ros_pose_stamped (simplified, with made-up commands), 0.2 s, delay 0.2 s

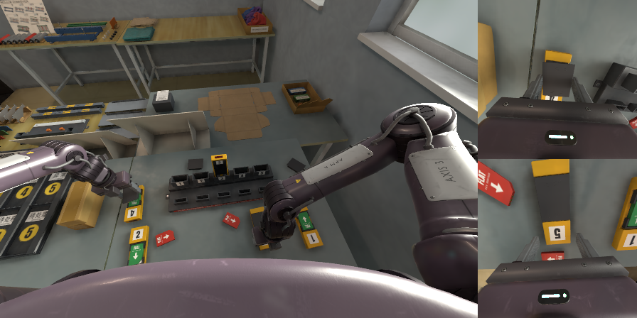R 249 -97 900, 0 0 -100, 21 -98 0, 74. L 420 444 913, 7 -8 -99, 31 -95 10, 57. Base. Head 0 54. Camera 127 3 1553, 59 0 -81, 0 -100 0
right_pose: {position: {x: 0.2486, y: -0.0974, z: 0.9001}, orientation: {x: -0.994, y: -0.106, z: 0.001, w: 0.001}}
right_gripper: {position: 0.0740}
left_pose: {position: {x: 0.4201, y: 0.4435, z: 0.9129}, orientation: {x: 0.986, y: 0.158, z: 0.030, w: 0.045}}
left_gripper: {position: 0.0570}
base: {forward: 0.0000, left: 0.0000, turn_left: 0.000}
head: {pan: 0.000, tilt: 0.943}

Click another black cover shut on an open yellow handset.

right_pose: {position: {x: 0.2494, y: -0.0974, z: 0.8995}, orientation: {x: -0.994, y: -0.106, z: 0.002, w: 0.001}}
left_pose: {position: {x: 0.4122, y: 0.4451, z: 0.8985}, orientation: {x: 0.991, y: 0.120, z: 0.030, w: 0.047}}
left_gripper: {position: 0.0476}
